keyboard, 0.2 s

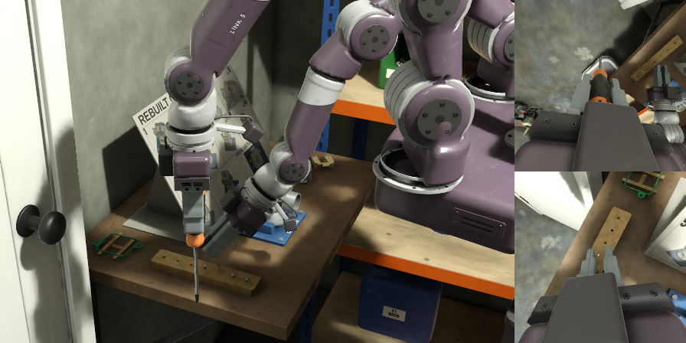R -67 787 1137, -64 75 -14, -22 -1 98, 16. L -78 572 897, 1 100 1, -7 0 100, 32. Base. Camera 852, 1 48 88, 100 -3 0

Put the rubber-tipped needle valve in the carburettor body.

R> a9 f9 s11 j1 L> a1 s1 x9
